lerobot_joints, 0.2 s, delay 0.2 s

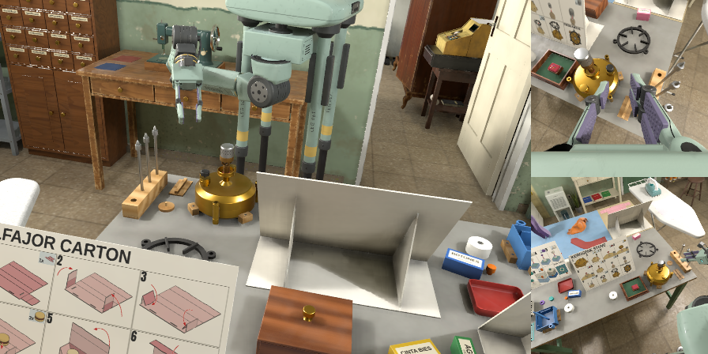R joints 104 82 -52 137 -68 76 2, 570 -99 1032, 58 41 -70, 57 -82 -1, 34. Torso joints 618. Base. Camera 1593 509 1485, -83 -30 -47, -38 92 7
{"j1.pos": 103.8, "j2.pos": 82.2, "j3.pos": -52.4, "j4.pos": 137.0, "j5.pos": -67.6, "j6.pos": 75.6, "j7.pos": 2.5, "grip.pos": 28, "t1.pos": 618.1, "forward.pos": 0.0, "left.pos": 0.0, "turn_left.pos": 0.0}

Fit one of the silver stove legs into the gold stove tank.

{"j1.pos": 110.3, "j2.pos": 84.6, "j3.pos": -56.0, "j4.pos": 134.2, "j5.pos": -76.5, "j6.pos": 76.2, "j7.pos": 10.6, "grip.pos": 28, "t1.pos": 618.1, "forward.pos": 0.0, "left.pos": 0.0, "turn_left.pos": 0.0}
